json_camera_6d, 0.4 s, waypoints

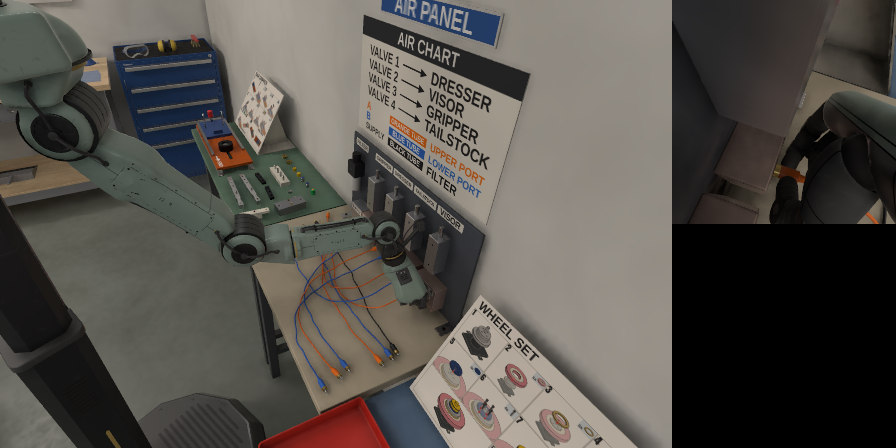R 219 198 1152, 17 41 89, 35 82 -45, 0, tips 20 45 127, 24 70 131, 8 54 76, -13 52 68. Base. Camera 889, 1 -80 -60
{"arm": {"position": [0.219, 0.198, 1.152], "rotation": [0.922, -0.388, 0.006, 0.350, 0.824, -0.446], "gripper": 0.000, "thumb": [0.020, 0.045, 0.127], "index": [0.024, 0.070, 0.131], "middle": [0.008, 0.054, 0.076], "ring": [-0.013, 0.052, 0.068]}, "base": [0.000, 0.000, 0.000]}

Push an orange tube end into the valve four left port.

{"arm": {"position": [0.222, 0.195, 1.154], "rotation": [0.918, -0.396, 0.010, 0.359, 0.820, -0.446], "gripper": 0.000, "thumb": [0.020, 0.043, 0.128], "index": [0.024, 0.071, 0.131], "middle": [0.008, 0.054, 0.076], "ring": [-0.013, 0.051, 0.068]}, "base": [0.000, 0.000, 0.000]}
